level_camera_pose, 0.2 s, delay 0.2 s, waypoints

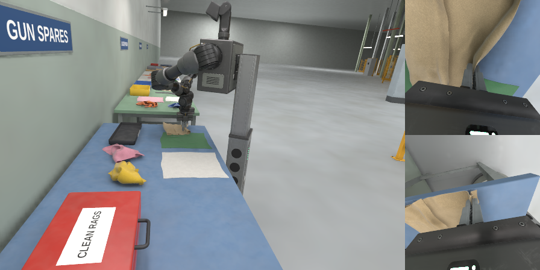R -84 526 1839, 3 99 -10, 98 -1 19, 2. L -93 531 1695, -1 99 10, 98 -1 19, 4. Base. Camera 1351, 2 32 95, 100 -7 0
R479632710503599490598499519002 L477633674499599510598499519004 B500500500

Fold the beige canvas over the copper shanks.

R473619709502599489598500519000 L473625673505599512598492519000 B500500499
